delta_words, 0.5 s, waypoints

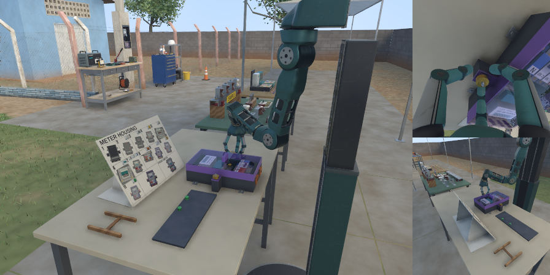R 151 570 1357, -4 99 -11, -34 -12 -93, 42, tips 0 -27 152, 24 14 153, -30 17 154. Base. Camera 646, 0 34 94, 100 0 0

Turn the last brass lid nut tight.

R left 22 down 2 near 4 tipaway 0 close 5t500501500i500499500m506497499 B500500499
